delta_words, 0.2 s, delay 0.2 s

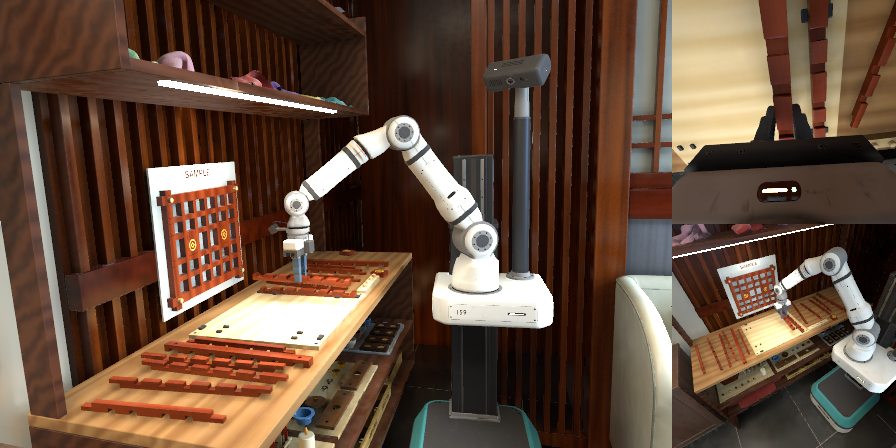R -126 378 1428, 0 100 0, 38 0 92, 23. Base. Camera 455, -1 15 99, 100 5 0

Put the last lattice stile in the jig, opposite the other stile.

R left 36 near 97 ccw 2 close 23 B500500500
